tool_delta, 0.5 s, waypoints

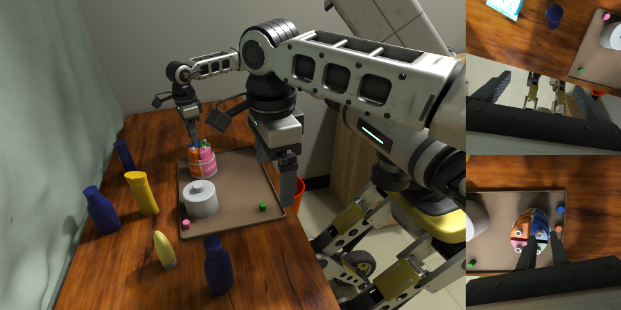R -180 452 783, -1 100 0, -39 0 92, 24. L 36 303 367, 0 100 0, -23 0 97, 110. Base. Camera 585, -6 57 82, 99 11 0

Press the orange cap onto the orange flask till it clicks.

R467547527501500393512 L500500500 B500500500
